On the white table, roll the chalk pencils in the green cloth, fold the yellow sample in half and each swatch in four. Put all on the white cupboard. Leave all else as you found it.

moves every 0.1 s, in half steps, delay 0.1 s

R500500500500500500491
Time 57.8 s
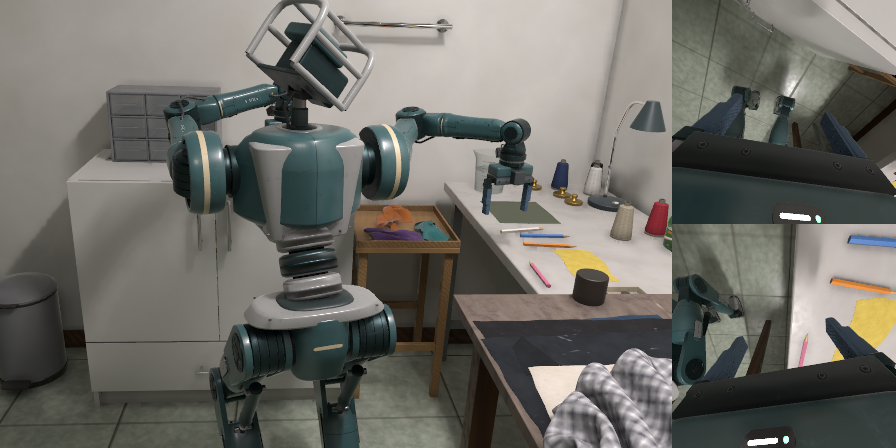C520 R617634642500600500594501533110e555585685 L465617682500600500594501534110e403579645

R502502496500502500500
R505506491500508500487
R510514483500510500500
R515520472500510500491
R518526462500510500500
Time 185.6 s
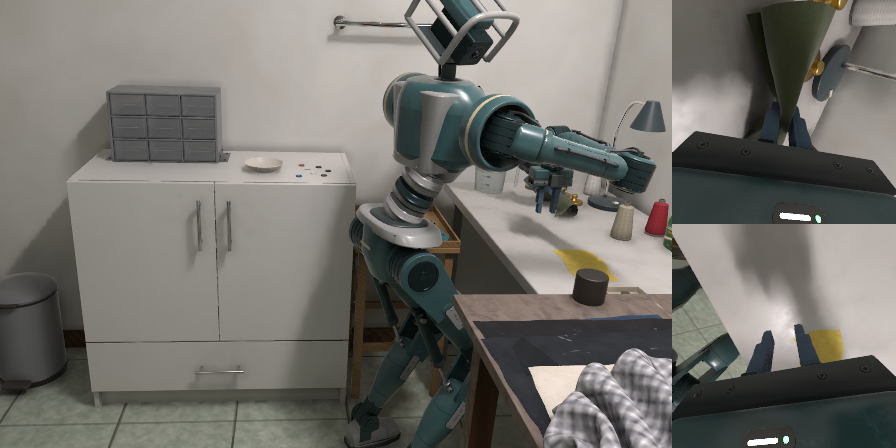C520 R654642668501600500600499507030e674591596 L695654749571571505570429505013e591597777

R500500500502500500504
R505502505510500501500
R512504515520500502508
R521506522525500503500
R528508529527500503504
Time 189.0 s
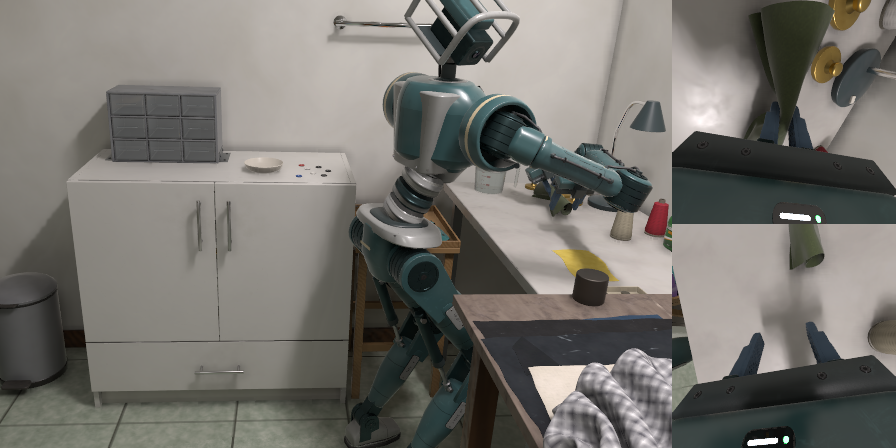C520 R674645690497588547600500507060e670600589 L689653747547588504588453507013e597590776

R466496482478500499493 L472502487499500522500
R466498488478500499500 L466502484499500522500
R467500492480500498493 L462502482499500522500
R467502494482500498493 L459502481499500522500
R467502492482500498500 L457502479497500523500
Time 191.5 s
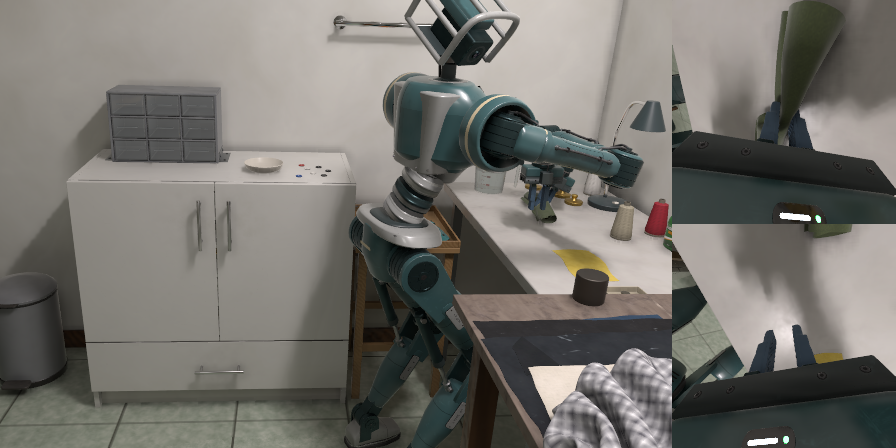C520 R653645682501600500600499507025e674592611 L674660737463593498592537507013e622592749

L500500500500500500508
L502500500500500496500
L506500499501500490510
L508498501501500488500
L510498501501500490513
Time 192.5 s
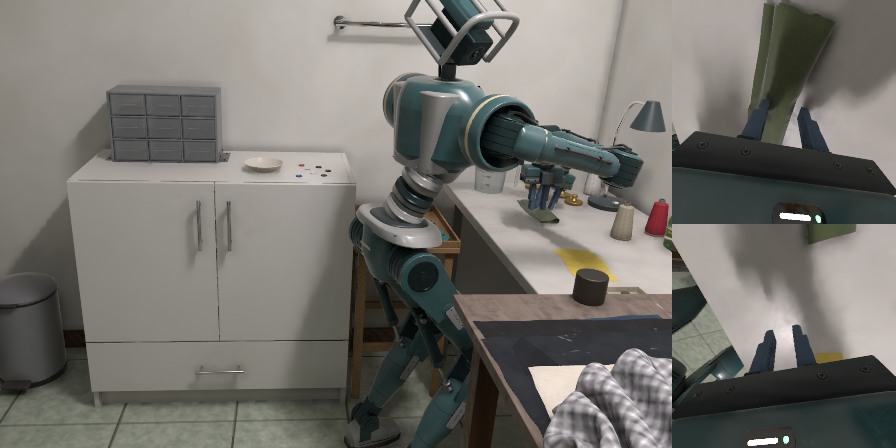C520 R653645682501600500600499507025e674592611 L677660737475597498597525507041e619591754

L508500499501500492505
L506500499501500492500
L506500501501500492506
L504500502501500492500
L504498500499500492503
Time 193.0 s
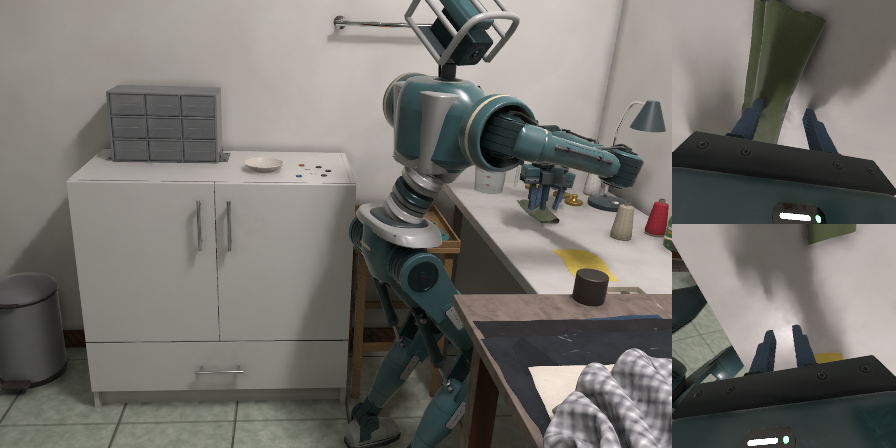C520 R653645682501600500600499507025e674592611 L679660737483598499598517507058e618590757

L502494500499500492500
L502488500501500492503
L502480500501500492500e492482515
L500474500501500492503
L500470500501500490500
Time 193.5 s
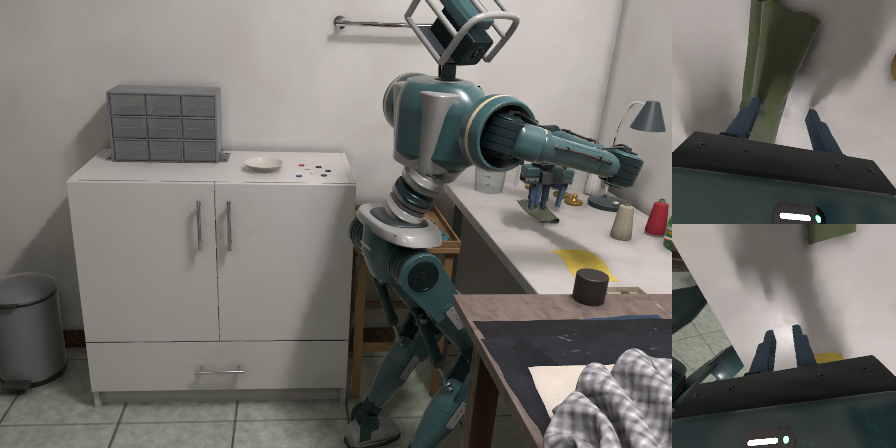C520 R653645682501600500600499507025e674592611 L680657737490600500599510507064e615588761

L498472500501500490503
L498472500499500492500
L498476502499500492496
L493482505
L483486512500500498496
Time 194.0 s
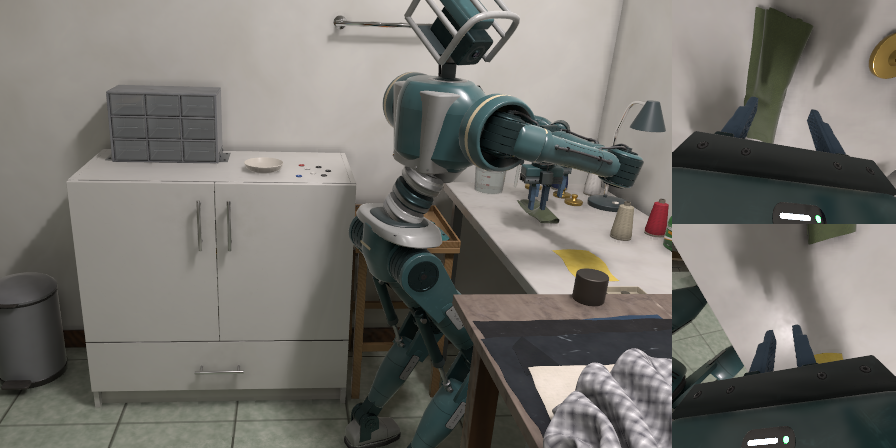C520 R653645682501600500600499507025e674592611 L679649737499600500600501507067e611584766

L475486523500500500500
L466486534500500500496
L457488541
L453488546500500502496
L451490546
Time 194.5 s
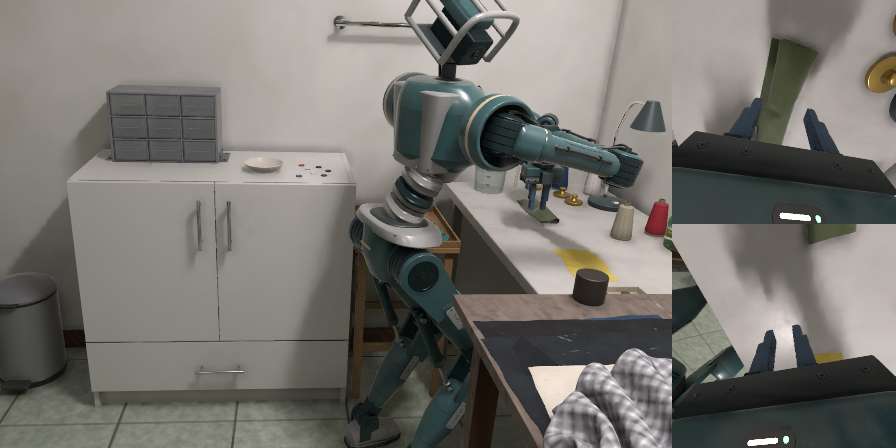C520 R653645682501600500600499507025e674592611 L671646745501600500600499507059e603582774

L453492546500500500496
L457492543
L464492537500500502496
L473496527
L482498518500500500496
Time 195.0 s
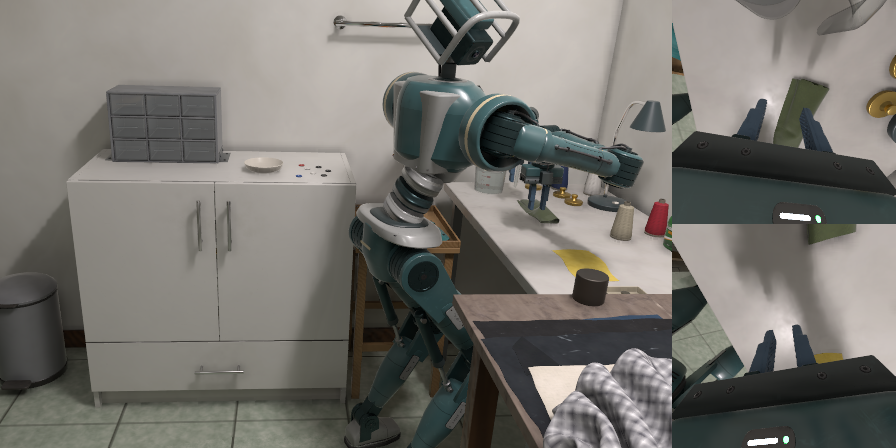C520 R653645682501600500600499507025e674592611 L659643756500600500600500507047e589580782

hold
L498500502500500500496
hold
L500500500500500500496
hold
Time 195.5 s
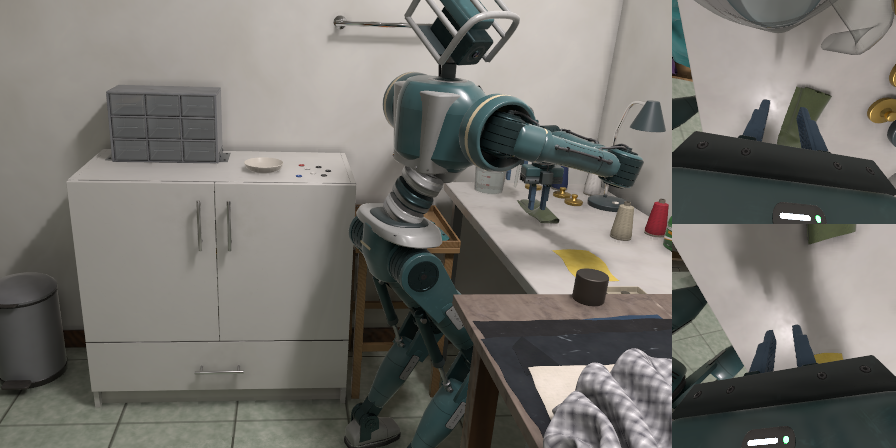C520 R653645682501600500600499507025e674592611 L657643759500600500600500507039e587580783

L500500500500500500496
hold
L500500500500500500496
hold
L500500500500500500497
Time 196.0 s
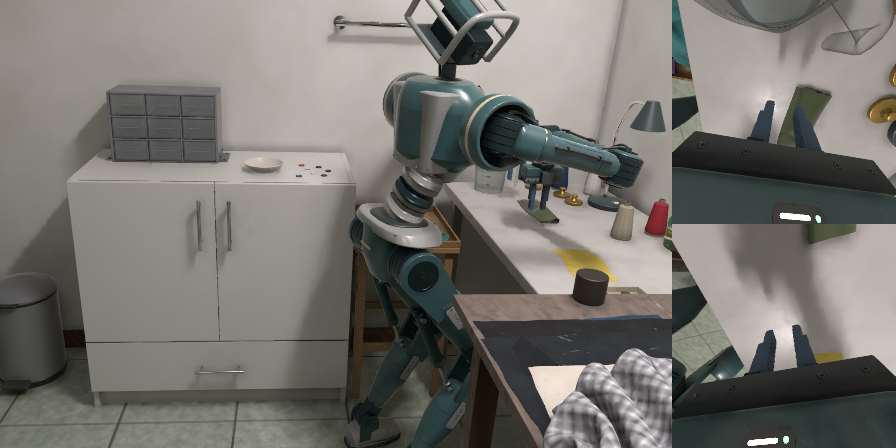C520 R653645682501600500600499507025e674592611 L657643759500600500600500507027e587580783

R502500502504500502508
R507502507514500502500
R513504510522500501514
R520506512524500501500
R528510515524500501508
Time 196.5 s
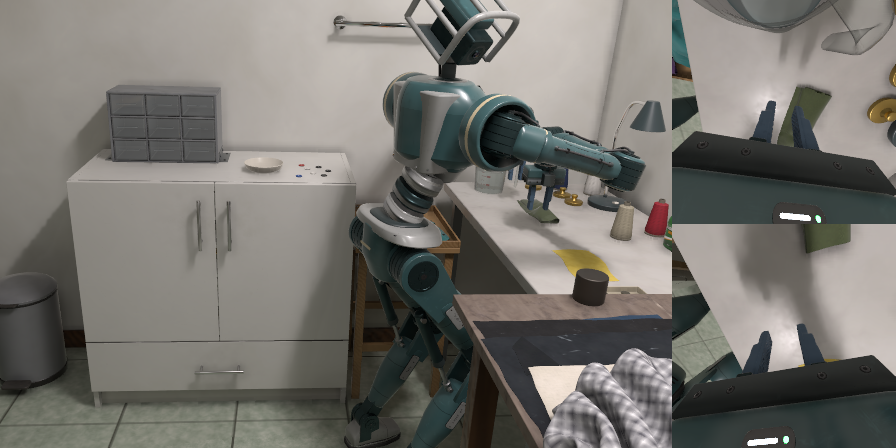C520 R654645684500600510600500507041e674594606 L657643759500600500600500507024e587580783

R534510518525500503500
R539512520525500503508
R541512519524500501500
R543512519522500501509
R545512519525500503500
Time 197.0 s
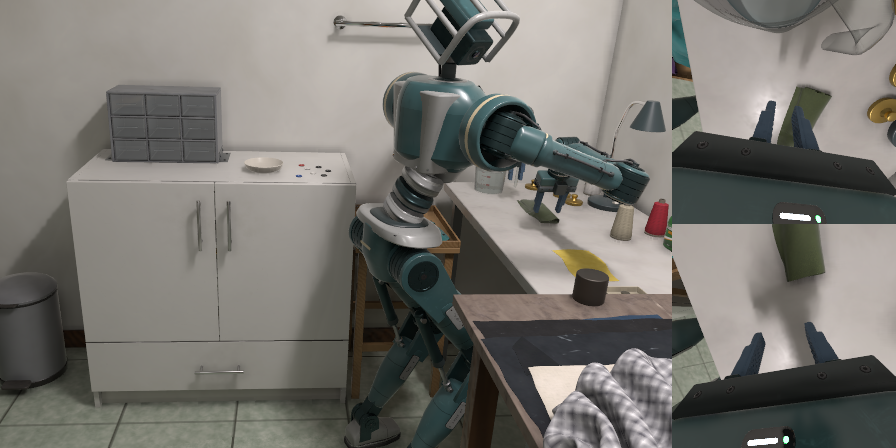C520 R664648688498595532600500507057e672598596 L657643759500600500600500507024e586580783

R543512519525500503508
R539510520524502501500
R534508518524502501509
R532506514524500501500
R525504511524500501508
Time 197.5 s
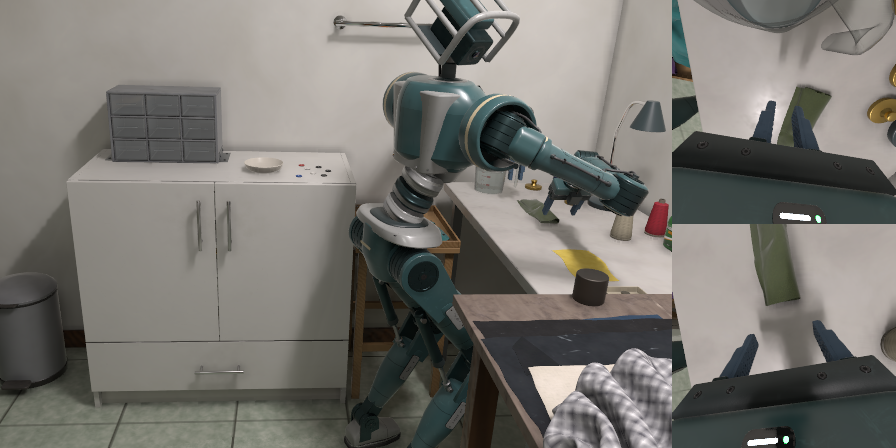C520 R675651693497585553600500507082e669604590 L657643759500600500600500507024e586580783

R517502510524500501500
R509500507518500502500
hold
hold
hold
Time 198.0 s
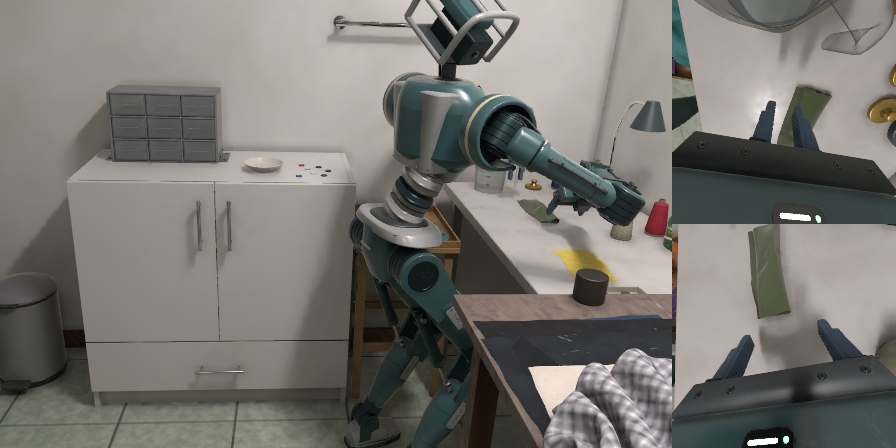C520 R679652696495575566600500507090e666607586 L657643759500600500600500507024e587580783

R498500498490500499493 L503502494
R496498497480500498500 L507506487
R494494497475500497500 L510510479
R489492495475500497493 L512512468500500500497
R489488495475500497500e518470534 L514516462
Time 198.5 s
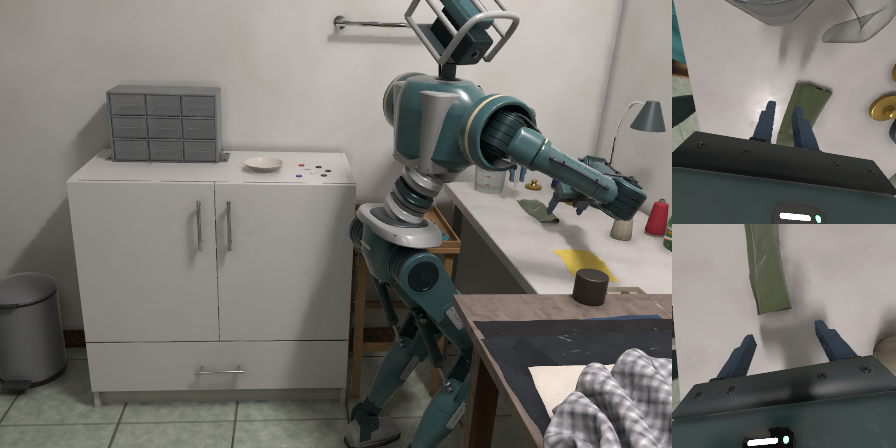C520 R678651695496582557600500507083e668605590 L658644756500600500600500507024e589581782

R490486497474500499493 L515518460
R488486497474500499500 L515520460
R489488495476500499493 L516520462
R493492495475500497500 L514520466
R496496497478500499493 L511522471
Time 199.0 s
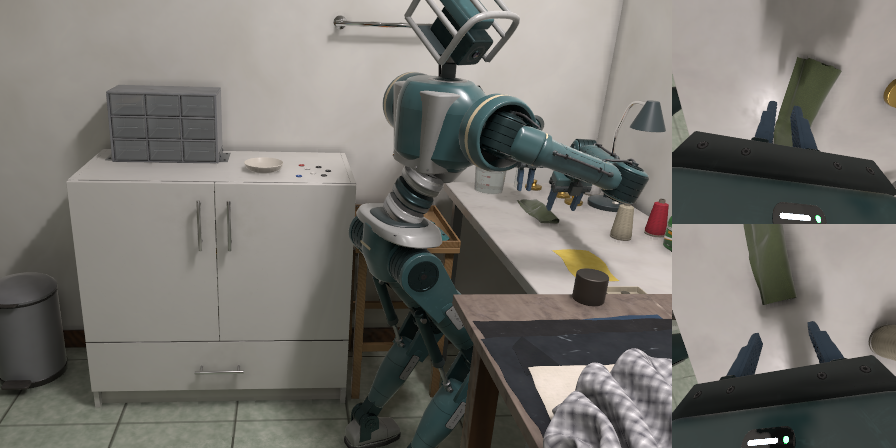C520 R675648694498593536600500507061e672598600 L662649746500600500600500507021e596583778

R498498498486500500500 L508524479
R498498498496500498493 L504524483
L503522488
R500500500500500500493 L503518492
L502510496
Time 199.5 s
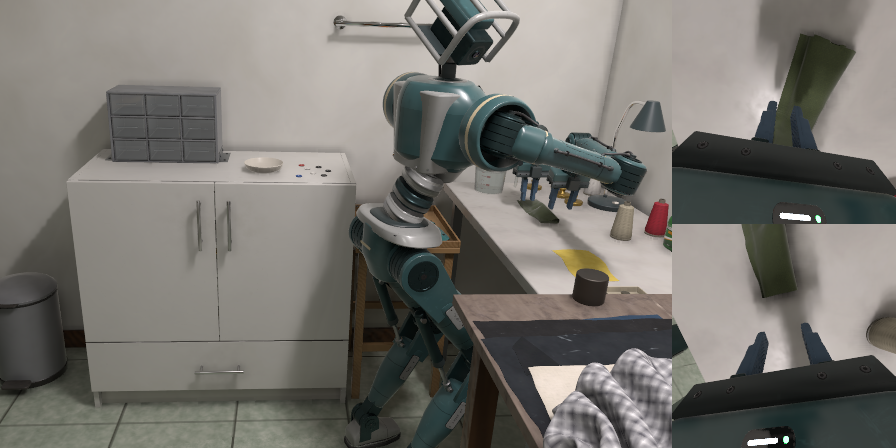C520 R674647693499597526600499507047e673595605 L664655740500600500600500507021e600587775

R500500502500500500493
R500500500
R500500500500500500493
hold
R500500500500500500494 L500500500500500500497
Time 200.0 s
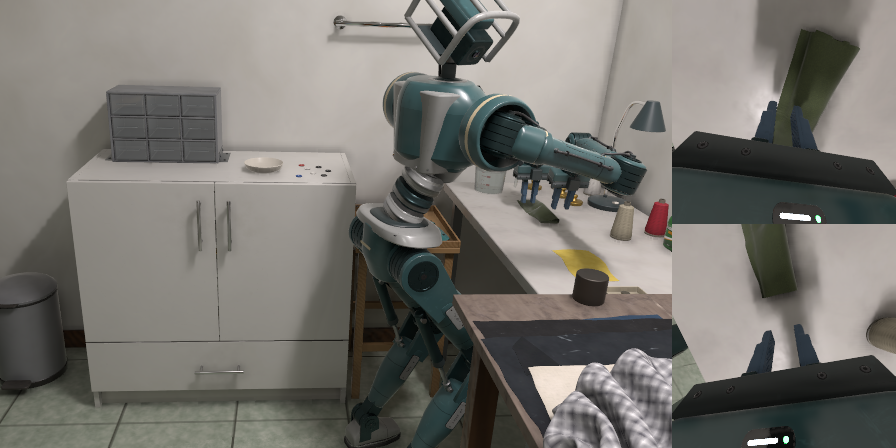C520 R675647693499597525600499507026e673595605 L664656739500600500600500507021e600587775

L498502500
L498506500
L498510500
L496514500
L496516500
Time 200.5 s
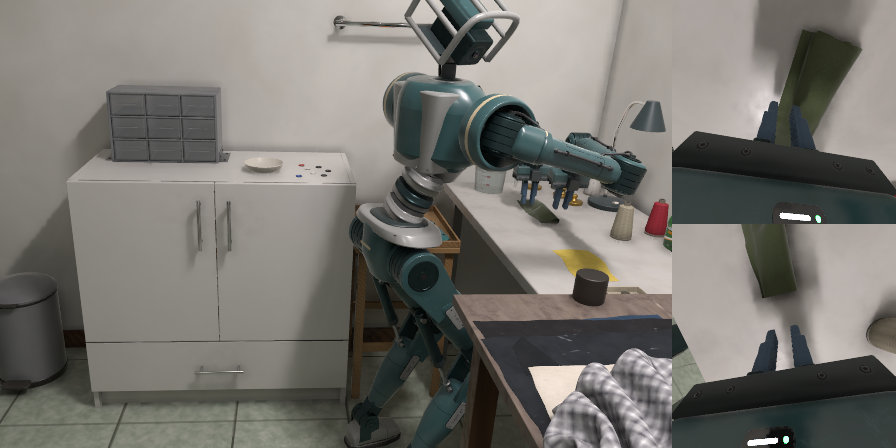C520 R674647693499597525600499507020e673595605 L664658739500600500600500507018e600588775

L498516500
L498514500e506498497
L498512498e506498497
L500512500
L500512500
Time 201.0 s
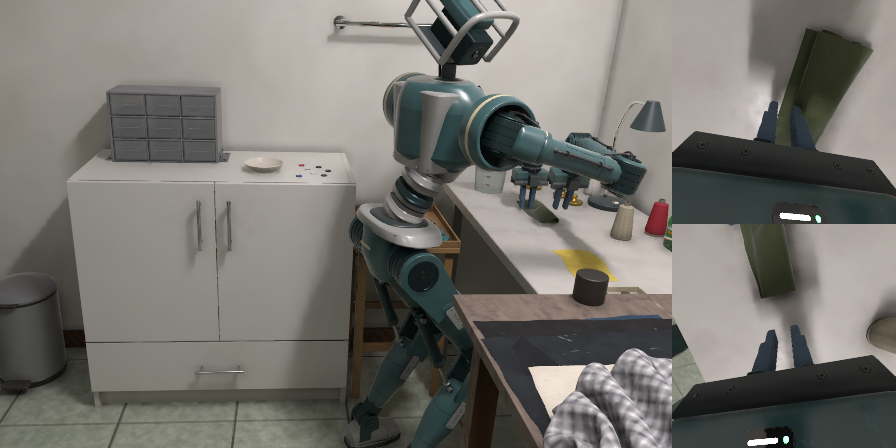C520 R675647693499597525600499507020e673595605 L663662739500600501600500507018e600589774

L500510500
L500508500
L500506500
hold
hold
L500506500500500502493
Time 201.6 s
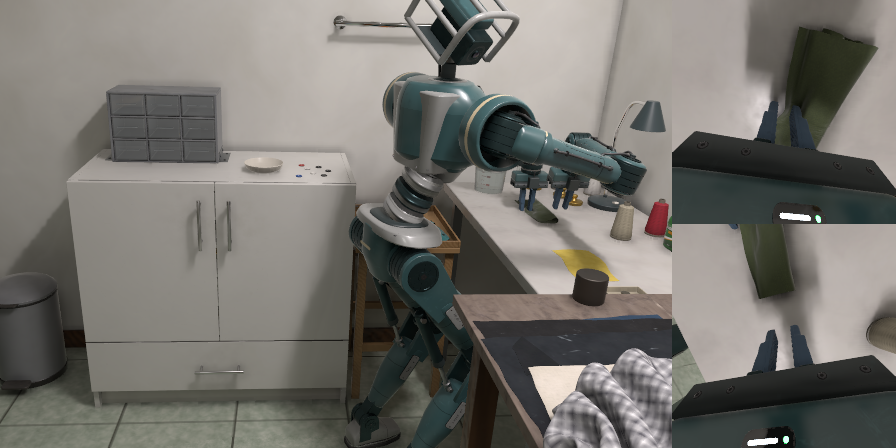C520 R674647693499597525600499507020e673595605 L663663739501600500600499507018e600590774

hold
L498506500498500502495
hold
L498506500500500502497
hold
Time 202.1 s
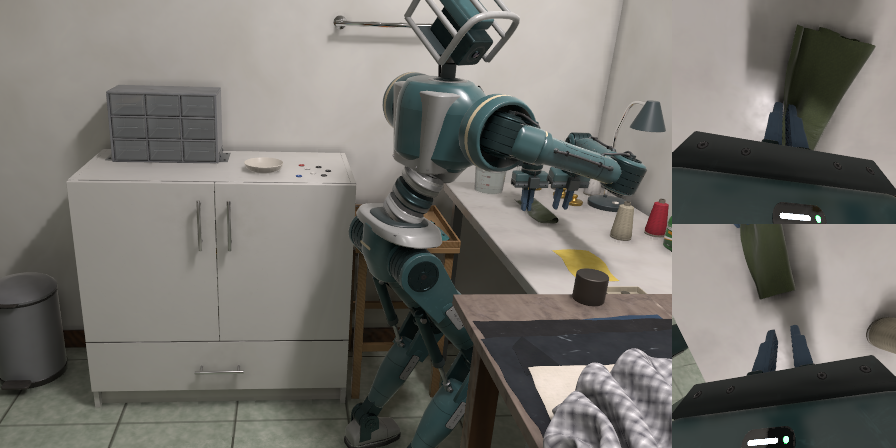C520 R674647693499597525600499507020e673595605 L664663739501600500600499507003e600590774

hold
hold
L496506500500500500497
hold
hold
hold
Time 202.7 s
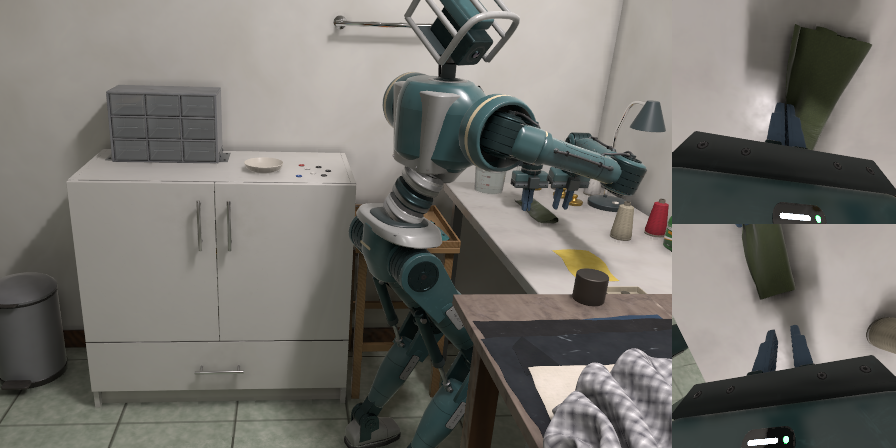C520 R674647693499597525600499507020e673595605 L664663739501600500600499507002e600590774

R498502500496500500500 L496502500
R496502498494500501500 L494500501
R492500497492500499500 L494496499
R487500495492500499500 L492494499
R484500498494500499500 L490496499
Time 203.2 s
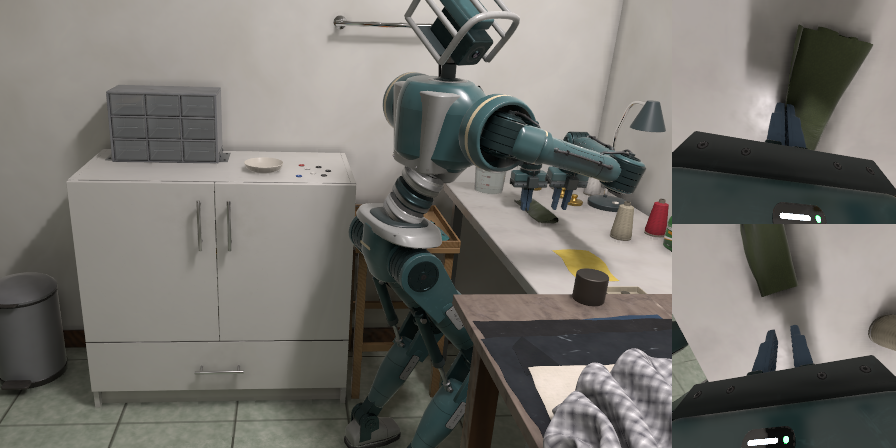C520 R673647693499598521600499507020e673595606 L662663739500600500600500507002e600589774

R479500496492500499500 L486498500
R477500497492500499500 L480500498
R475500495492500501500 L473500497
R473500495492500501500 L470500498
R473500497492500499500 L468500498
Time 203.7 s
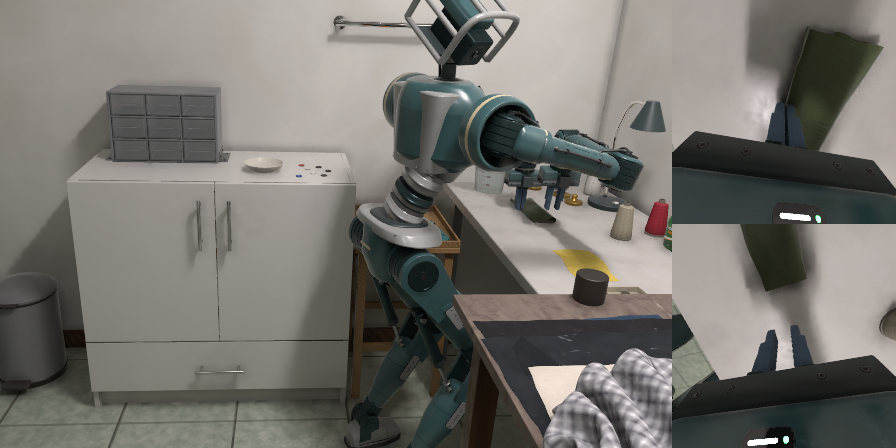C520 R667647692499599514600500507020e673594610 L657662739501600500600499507002e596589777

R475502497494500499500 L468500498
R475502495492500499500 L468500498
R477502495492500501500 L468500498
R479500496492500501500 L468502498
R481500496492498499500 L471502497
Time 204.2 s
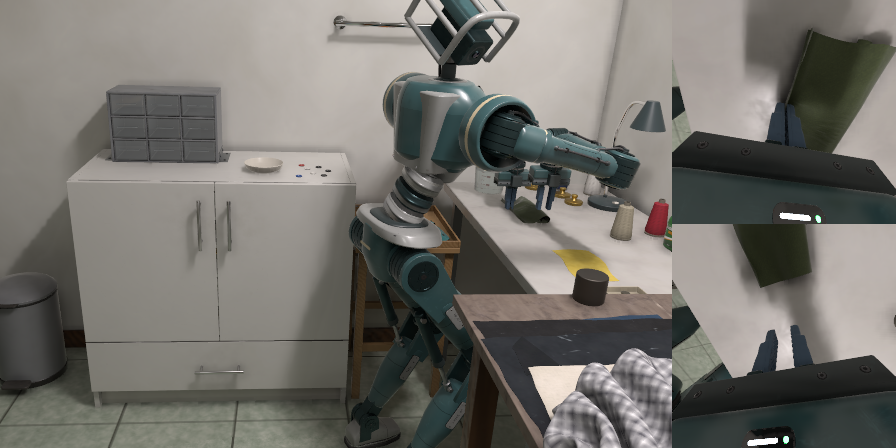C520 R661647691500600507600500506020e673594613 L648662738501600501600499507002e590588780

R484500498494500499500 L478500499
R490500497494500499500 L486500498498500502500
R494500499492500499500 L490500499
L496500500500500500500
hold
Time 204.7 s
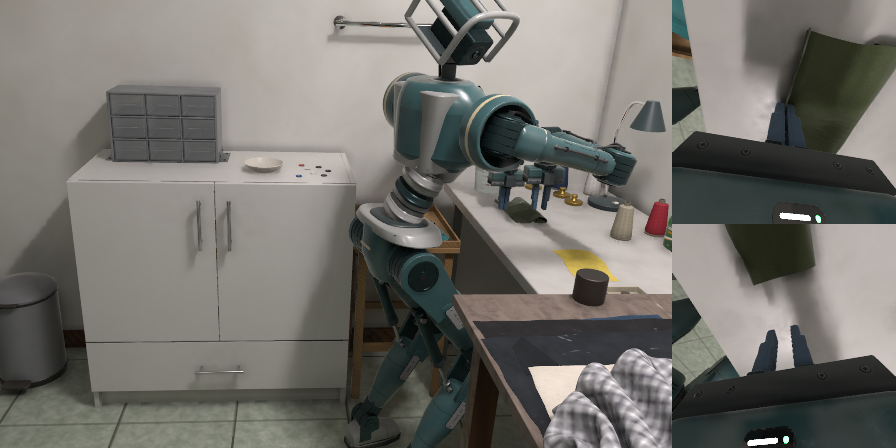C520 R657647690501600500600499507020e673593617 L643663738500600500600500507002e587588782

hold
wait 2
R502500502512500503508
R505502505525500503516
R507506507529500503500e503510453
R509508511529500503512
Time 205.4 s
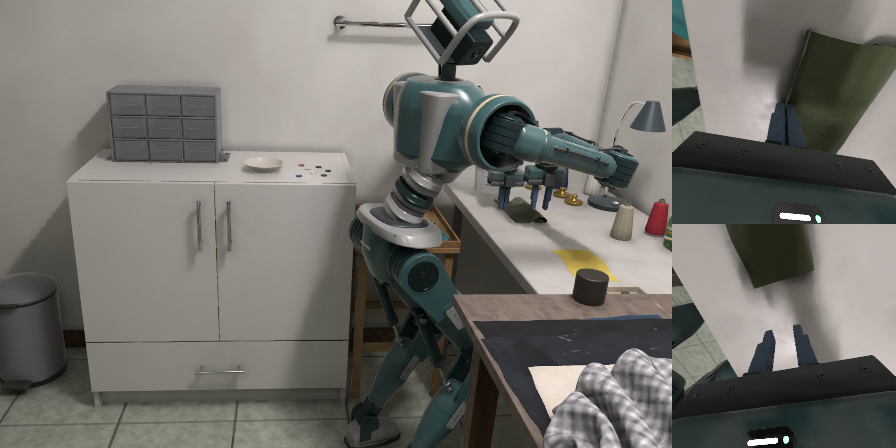C520 R658647691500600509600500507031e673595613 L644663738500600500600500507002e586588782

R515508510526500501500
R517508510526500501508
R519510510529500503500
R521512510529500503508
R523512509529500503500
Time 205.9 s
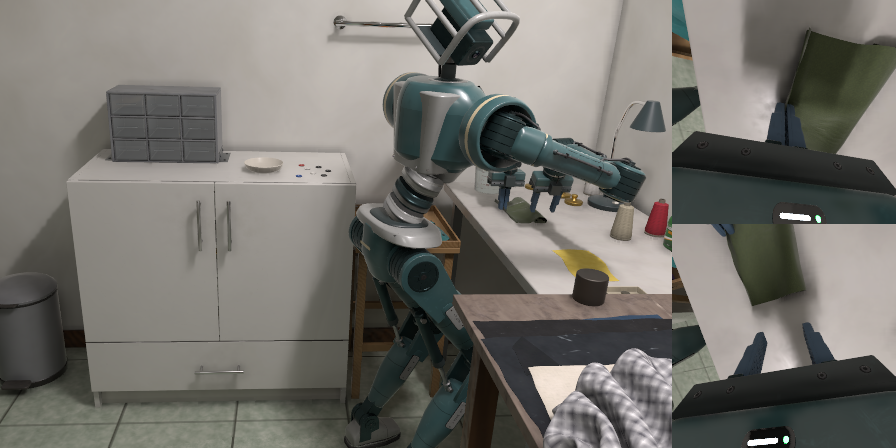C520 R662650694498594534600500507051e672599601 L644663738500600500600500507002e586588782

R524512511529500503508
R522512512529500503500
R519512510529500503507
R519510508529500503500
R519506508526500501508
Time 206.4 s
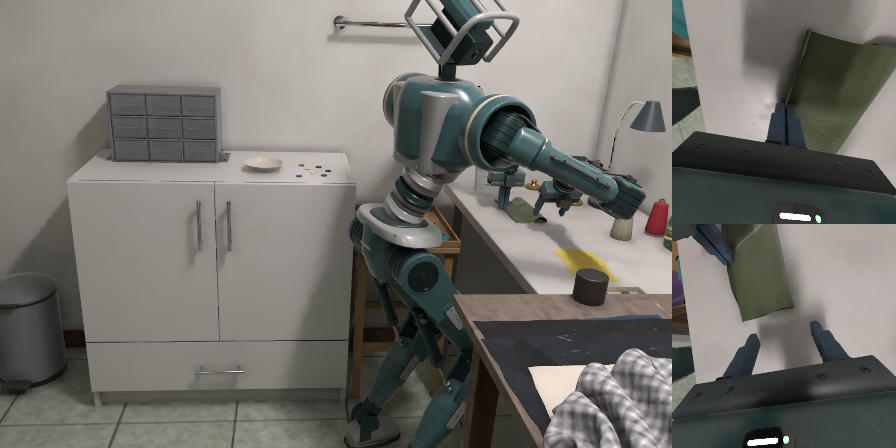C520 R668653696496581558600500507074e668606590 L644663738500600500600500507002e586588782

R517506508526500501500
R513504509529500503508
R509500507529500503500
R505498505527500503500
R502498502516500502500
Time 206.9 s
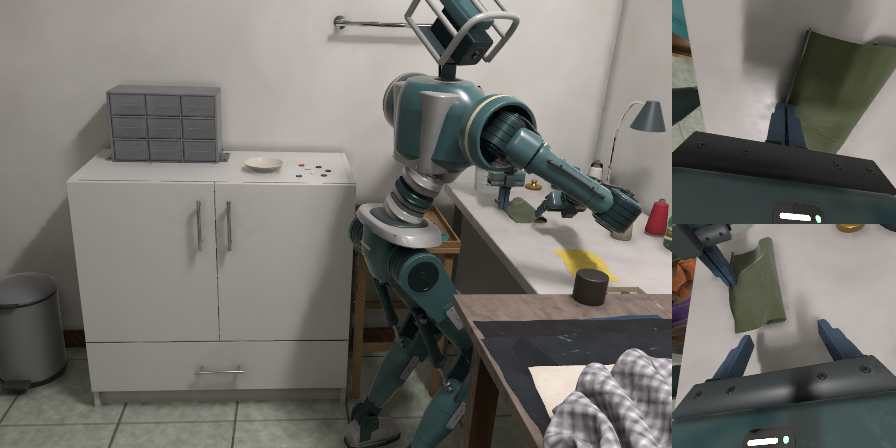C520 R672654698495563577600500507090e663611583 L644663738500600500600500507002e586588782

R502500500
hold
hold
R498500498492500499492 L500494500
R496500497484500498500 L500488500
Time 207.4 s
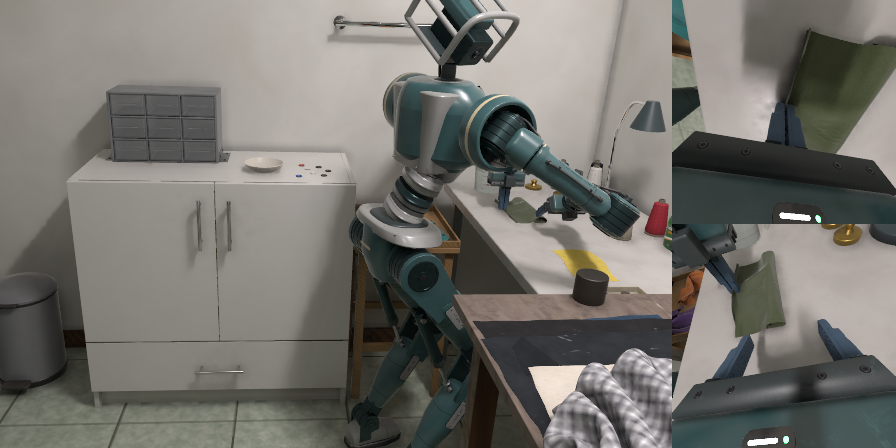C520 R672654699494558582600500507090e661613581 L644663738500600500600500507002e586588782

R496498497480500498500 L502482500
R493498495480500498500 L504478500
R491496493480500498500 L506474501
R489494493480500498493 L506472501
R487492493480500498500 L508468501
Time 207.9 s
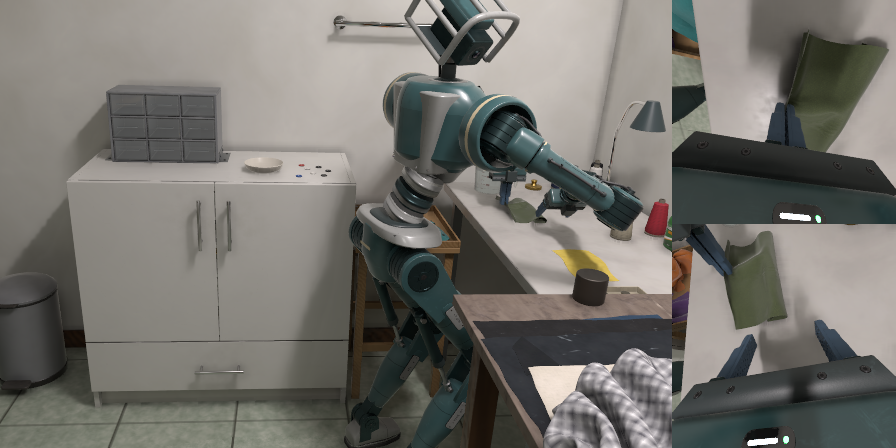C520 R671654697495571570600500507082e665609585 L644657738500600500600500507002e586586782

R487492493480500498493 L512466501
R487490493480500498500 L520464500
R487490493480500498493 L524462499
R487492491480500498500 L526464501
R487492491480500498493 L530468500
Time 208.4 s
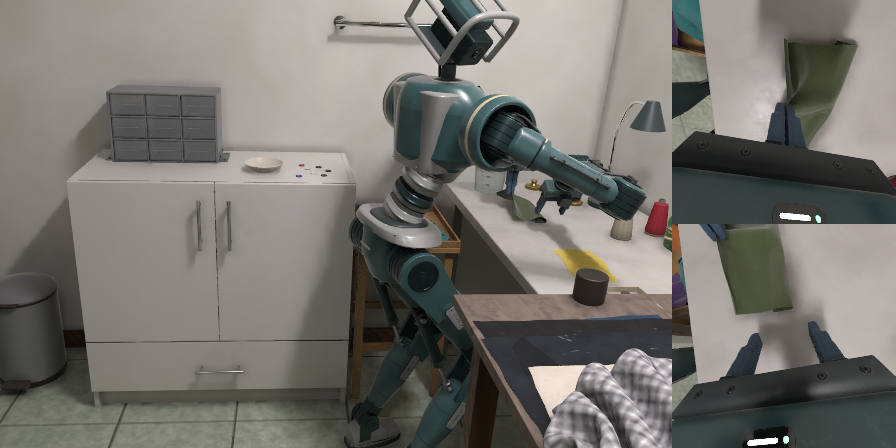C520 R667651696496583555600500507062e668605590 L648648738500600500600500507002e589583782

R491492493480500498500 L534472500502500498500
R493494495480500498493e513476529 L538474501501500494500
R495496495480500498500 L543478503501500494500
R495498495482498498493 L547480503499500494500
R498500496490500499500 L549486502501500494500e525486487
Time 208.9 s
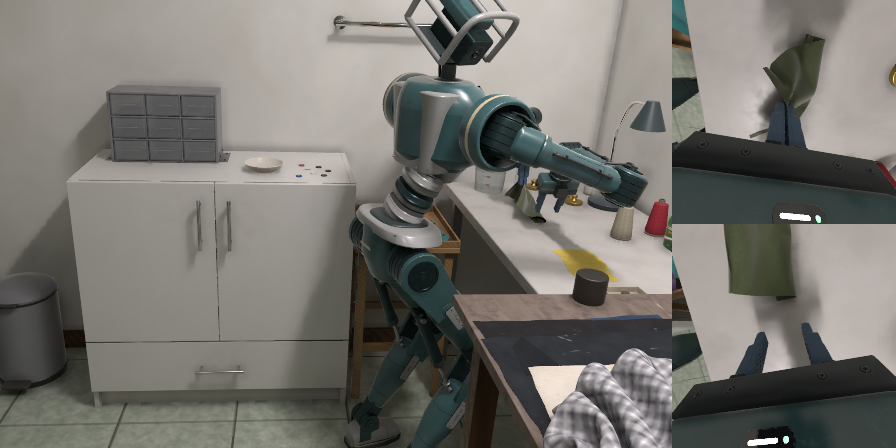C520 R665649694498592538600500507048e672599598 L658640738503600501600497507002e595580779

R500500498496500500493 L549492502501500492500
L549498502501500492500
R500500502500500500496 L549506502501500494500
L549516502501500494500
R500500500 L551520502499500492500
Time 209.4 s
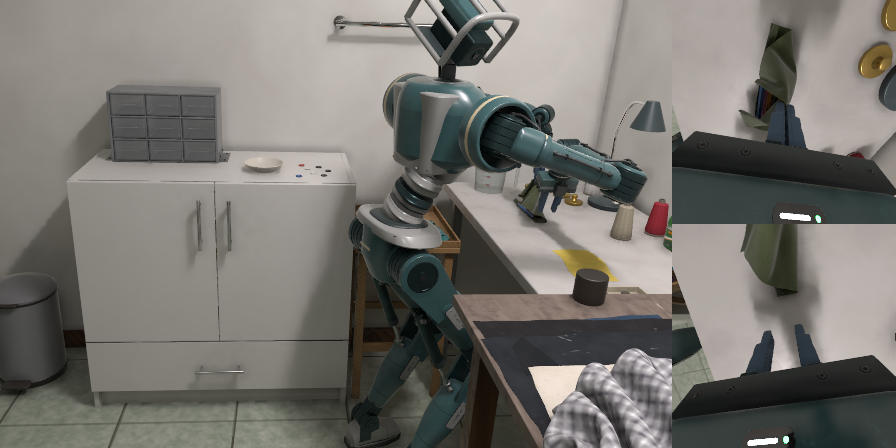C520 R665649693498594534600500507030e672599600 L672639739509600501599491507002e602579775

L547524503499500494500
L544526501501500494500
L542530501501500492500
L540534501501500492500
L536540502501500494500
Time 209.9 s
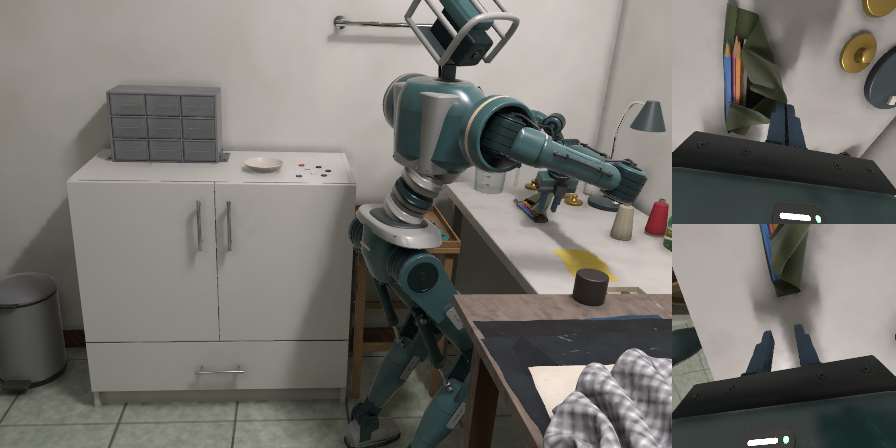C520 R665649693498594534600500507030e672599600 L684645739514599501599486507002e609583769

L534542500501500494500
L530538500501500492500
L526534501
L522528501499500494500
L516524502
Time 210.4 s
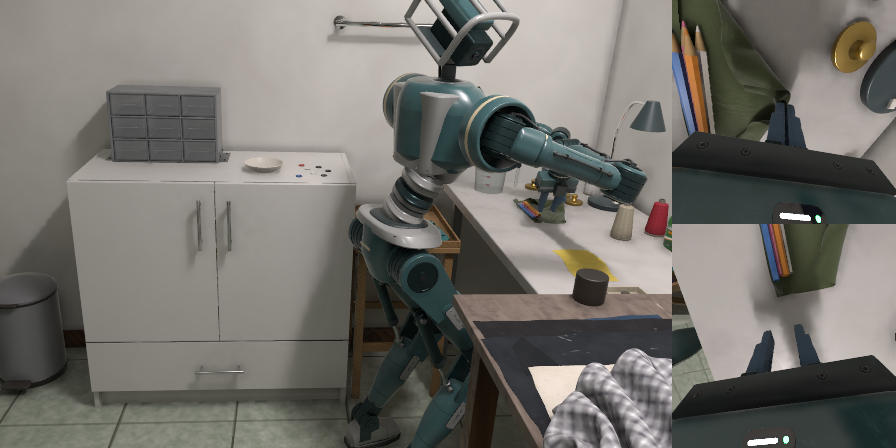C520 R665649693498594534600500507030e672599600 L693656739520598502598480507002e613588763

L514518500500500496500
L512516501502500496500
L510514501
L506508501500500496500
L504504500
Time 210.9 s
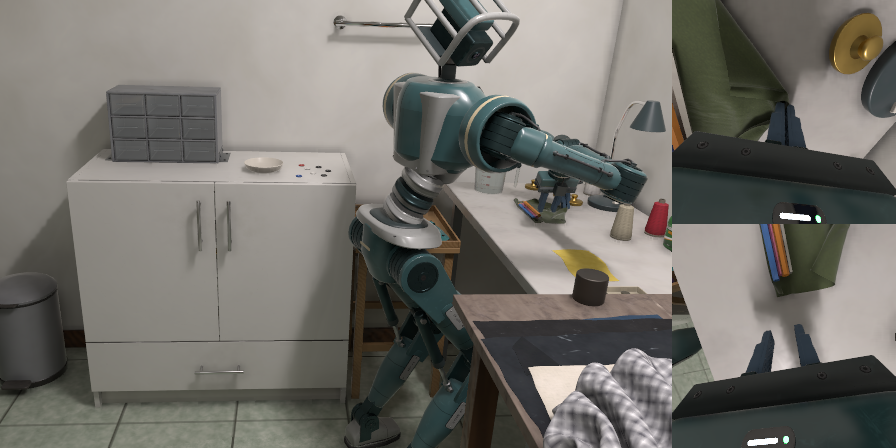C520 R665649693498594534600500507030e672599600 L697661740523597502597477507002e615591760

hold
hold
hold
L500500500500500500510
hold
hold
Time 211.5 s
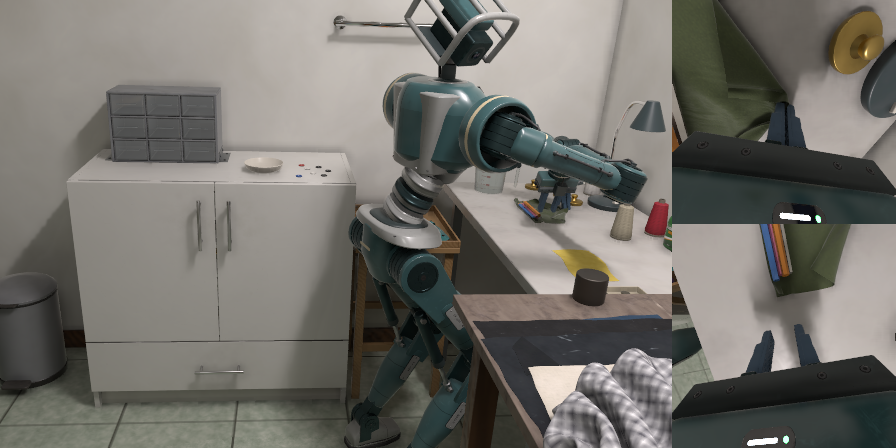C520 R665649693498594534600500507030e672599600 L698662740524597502597476507003e615592760

hold
hold
hold
R500502500494500499500 L498492500500500502500
R500502502490500499497 L498482500
R499504506488500499500 L498474502500500502500
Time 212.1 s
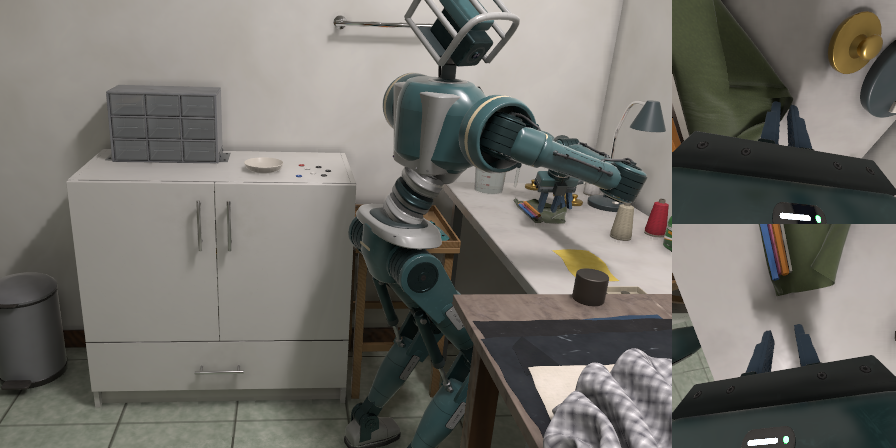C520 R665649693498595531600500507030e672598601 L698661740523597502597476507012e615592760

R499506510486500498497 L496470502500500504500
R498506516486500498500 L496474502
R498506518488500499500 L495480505498500504500
R498506518488500499500 L489488507499500506500
R498508520488500499497 L483496510501500506503
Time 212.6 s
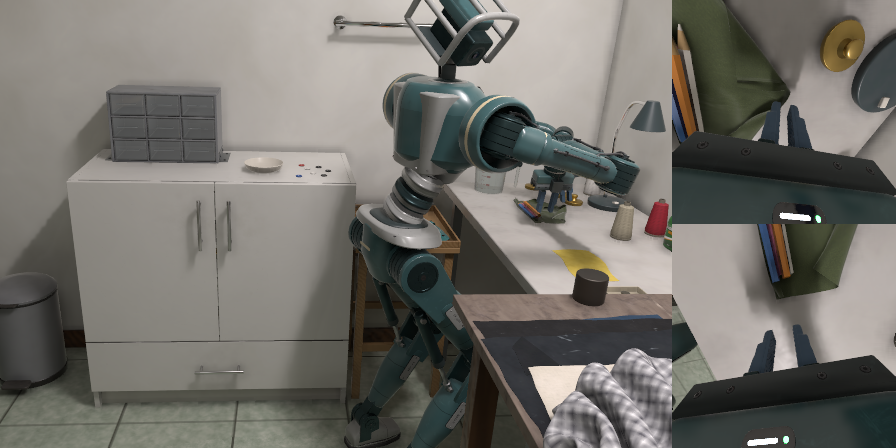C520 R664651697499598519600500507026e673597611 L696654741520598501598480507012e615588761

R499508522488500499500 L472502515501500506500
R499506522488500497500 L462502521499500506500
R499506522486500498500 L455500526499500508500
R498506520486500500500 L449500528499500508500
R498506518488500499500 L443500531499500506500
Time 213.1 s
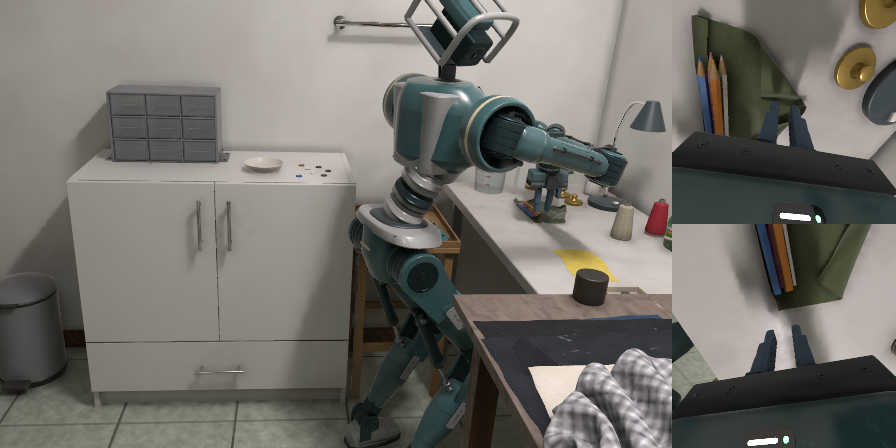C520 R664653703500600506600500507023e671596624 L687654746514599501599486507015e610587767

R498504516490500499497 L439502531499500506503
R498504516494500499500 L440502533499500508500
R498504516 L442500533499500508500
R498504516 L443500531501500508500
R498504518 L447500528501500508500
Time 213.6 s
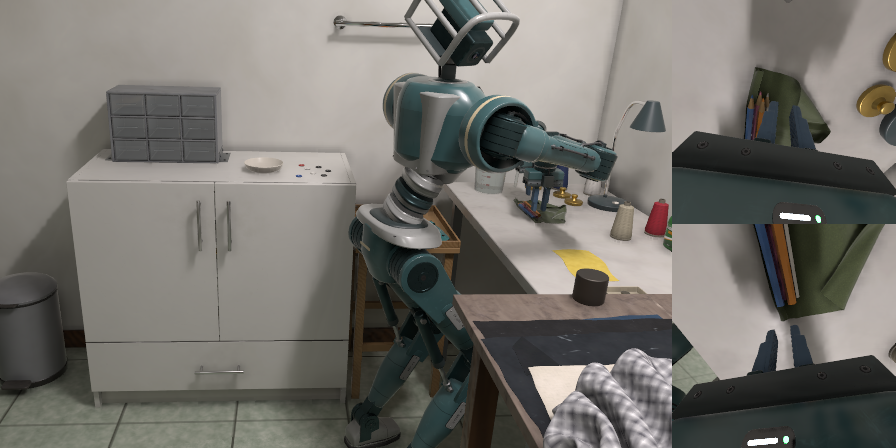C520 R664654708500600500600500507020e668595633 L670654755508600501599492507018e597586777

R500504516 L454500524499500508500
R500502514 L462500521499500508503
R499502510 L472500515499500506500
R499502506 L481500510499500506500
hold
